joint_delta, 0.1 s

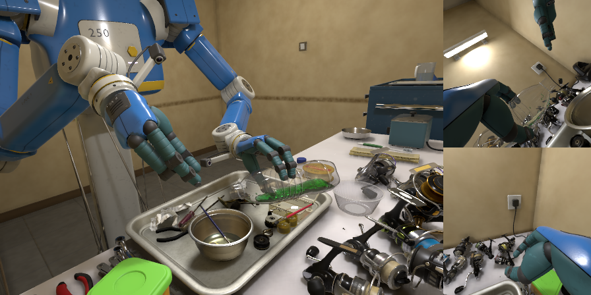R joints 16 19 -20 114 2 -73 81, 606 -111 194, 38 51 -77, 81 -59 0, 13, tips 16 27 124, 15 67 126, 7 43 74. L joints 21 37 -57 96 113 40 -72, 605 76 112, 77 -20 -60, -58 18 -80, 55, tips 15 -11 125, 21 -80 125, 4 -80 125. Torso joints 666. Camera 867 -285 313, -72 63 -28, 67 74 -6

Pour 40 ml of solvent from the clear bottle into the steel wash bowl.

R500500500500500500500501t500500500i499500500m500500500 L500500500500500500499485t500483498i500511499m500506499
